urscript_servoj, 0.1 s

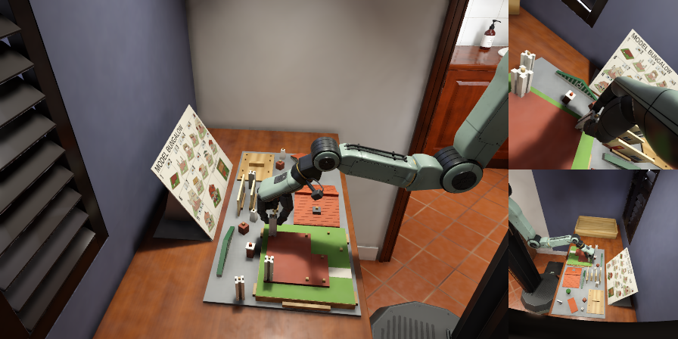R joints -17 9 95 -7 -66 8, 625 168 99, 3 -2 -100, 99 16 2, 6, tips 20 37 148, 21 71 150, 8 54 76, -13 51 67. Torso joints 811. Base. Camera 419 915 809, 27 -78 -57, -95 -32 -1
servoj([-0.3048, 0.1579, 1.6575, -0.1138, -1.1539, 0.1457])
rq_move(241)
set_thumb([0.020, 0.037, 0.148])
set_index([0.021, 0.071, 0.150])
set_middle([0.008, 0.054, 0.076])
set_ring([-0.013, 0.051, 0.067])
set_torso([0.811])
set_base([0.000, 0.000, 0.0000])

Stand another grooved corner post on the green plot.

servoj([-0.3050, 0.1583, 1.6576, -0.1138, -1.1553, 0.1459])
rq_move(255)
set_thumb([0.020, 0.041, 0.147])
set_index([0.022, 0.067, 0.149])
set_middle([0.008, 0.053, 0.077])
set_ring([-0.013, 0.051, 0.068])
